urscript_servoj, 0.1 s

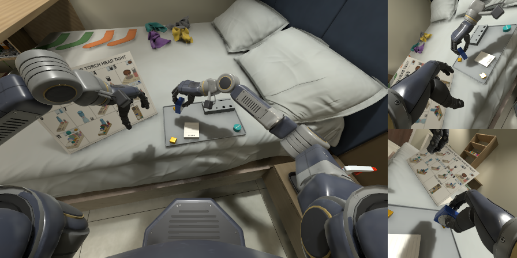R joints 24 63 -69 74 92 -46 -39, 572 63 308, 15 40 -90, 31 85 43, 23, tips 15 26 124, 24 64 125, 6 64 125, -10 42 56, -22 41 51. L joints 67 90 -67 124 81 -79 37, 414 188 404, -1 0 -100, -94 34 1, 81, tips 15 1 124, 23 -94 126, 6 -95 125, -10 -41 66, -21 -39 59. Torso joints 257. Base. Head 0 54. Camera 106 1 756, 58 0 -82, 0 -100 0
servoj([0.4106, 1.0974, -1.2045, 1.2964, 1.6032, -0.8111, -0.6802]) # right
rq_move(194) # right
set_thumb([0.015, 0.026, 0.124]) # right
set_index([0.024, 0.064, 0.125]) # right
set_middle([0.006, 0.064, 0.125]) # right
set_ring([-0.010, 0.042, 0.056]) # right
set_little([-0.022, 0.041, 0.051]) # right
servoj([1.1749, 1.5783, -1.1686, 2.1558, 1.4177, -1.3851, 0.6521]) # left
rq_move(41) # left
set_thumb([0.015, 0.001, 0.124]) # left
set_index([0.023, -0.094, 0.126]) # left
set_middle([0.006, -0.095, 0.125]) # left
set_ring([-0.010, -0.041, 0.066]) # left
set_little([-0.021, -0.039, 0.059]) # left
set_torso([0.257])
set_base([0.000, 0.000, 0.0000])
set_head([-0.0011, 0.9500])

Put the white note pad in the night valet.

servoj([0.5967, 1.0921, -1.2642, 1.5383, 1.4617, -0.8040, -0.4347]) # right
rq_move(233) # right
set_thumb([0.017, 0.047, 0.118]) # right
set_index([0.023, 0.056, 0.123]) # right
set_middle([0.006, 0.053, 0.121]) # right
set_little([-0.021, 0.041, 0.051]) # right
servoj([1.1151, 1.5140, -1.2360, 2.1222, 1.3869, -1.3149, 0.5097]) # left
rq_move(42) # left
set_thumb([0.015, 0.001, 0.125]) # left
